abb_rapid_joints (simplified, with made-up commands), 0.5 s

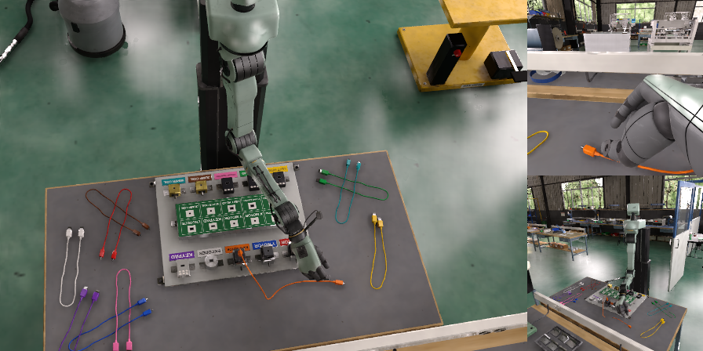R joints -21 -1 98 9 -38 35, 599 267 895, 22 59 -77, 97 -14 18, 12, tips 19 34 149, 21 78 150, 8 53 90, -13 49 80. Torso joints 729. Base. Camera 1189 -189 2754, -47 13 -87, 13 99 8
MoveAbsJ [-20.9,-1.2,98.1,8.5,-38.1,35.2], v10, fine, tool0;
g_MoveTo 12.2;
Set_thumb [19.3,34.0,148.8];
Set_index [20.5,77.8,149.8];
Set_middle [7.5,52.9,89.6];
Set_ring [-13.2,48.6,79.9];
Set_torso [729.0];
Set_base [0.0,0.0,0.0];

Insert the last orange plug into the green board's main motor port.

MoveAbsJ [-24.4,0.6,88.7,-2.9,-34.4,61.3], v150, fine, tool0;
g_MoveTo 12.5;
Set_thumb [19.2,33.6,148.7];
Set_index [20.2,78.4,149.9];
Set_middle [7.4,52.7,89.6];
Set_ring [-13.2,48.7,79.9];
